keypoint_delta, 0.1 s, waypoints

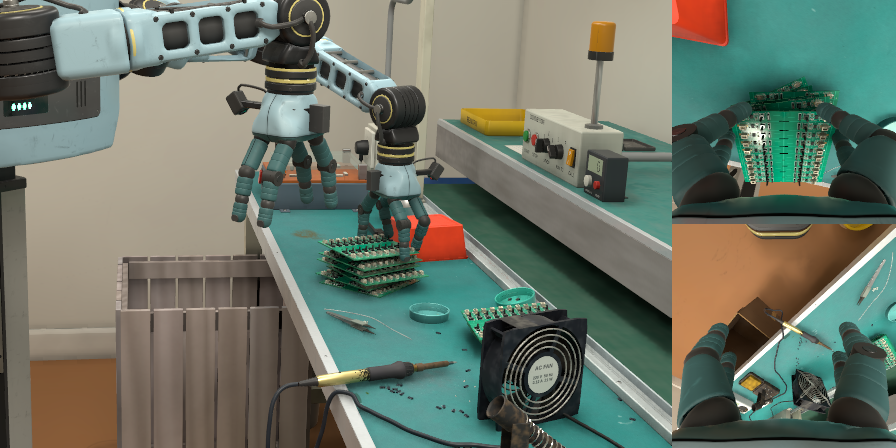R -47 289 1246, 0 100 0, 57 0 82, 112, tips 19 -66 131, 19 66 131, -19 66 131, -19 -66 131. L 108 448 1684, 2 100 1, 50 0 -87, 62, tips 19 39 122, 19 -39 121, -19 -64 129, -19 64 129. Camera 509, 1 24 97, 100 -4 0

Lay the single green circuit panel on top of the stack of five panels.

R500500500500500500500500500 L500502500500500499502499500t500500500i500500501m500512503r500489503
